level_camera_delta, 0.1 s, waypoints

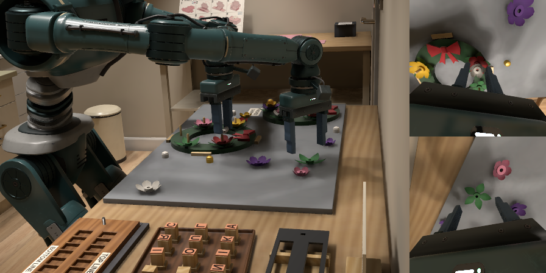R 201 398 1198, 1 100 0, -86 0 -51, 77. L 19 379 1313, 0 100 0, -55 0 -84, 35. Base. Camera 453, -2 29 96, 100 7 0

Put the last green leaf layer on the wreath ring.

R500510500501498500500 L500501500500500500499 B500499500
